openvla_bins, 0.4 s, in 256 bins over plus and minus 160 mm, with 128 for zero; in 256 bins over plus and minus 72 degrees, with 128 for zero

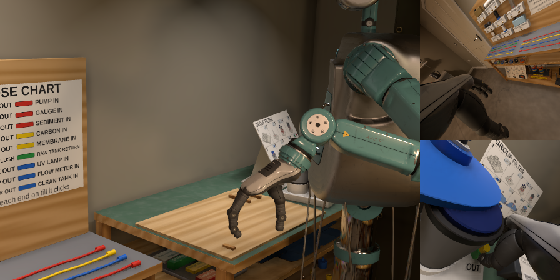R 511 131 2225, -5 97 22, -57 -21 79, 28, tips 15 25 124, 23 69 125, 7 68 126. L 93 169 1055, -3 98 21, 94 -4 34, 77, tips 15 -1 124, 24 -93 126, 7 -93 126. Base. Camera 658, 3 -98 -21

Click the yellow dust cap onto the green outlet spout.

128 73 124 128 128 128 75 128 128 128 128 128 128 128 128 128 128 128 128 128 128 128 204 128 128 128 128 128 128 128 128 128 128 128 128
